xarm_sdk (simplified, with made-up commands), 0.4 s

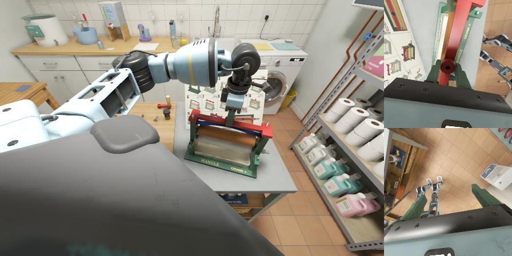R 307 -344 328, -1 0 -100, 0 -100 0, 110. L 502 232 221, 0 0 -100, -89 -46 0, 34. Base. Head 45 46. Camera 124 57 577, 50 49 -72, 70 -71 0
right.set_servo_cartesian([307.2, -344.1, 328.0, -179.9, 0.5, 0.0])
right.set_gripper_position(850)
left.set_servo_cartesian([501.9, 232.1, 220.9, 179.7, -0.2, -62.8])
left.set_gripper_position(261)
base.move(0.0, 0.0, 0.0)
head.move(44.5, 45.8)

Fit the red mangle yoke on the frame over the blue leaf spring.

right.set_servo_cartesian([306.8, -344.4, 328.0, -179.9, 0.5, 0.0])
left.set_servo_cartesian([501.8, 232.0, 220.6, 179.9, -0.2, -62.8])
left.set_gripper_position(188)
head.move(44.4, 45.8)
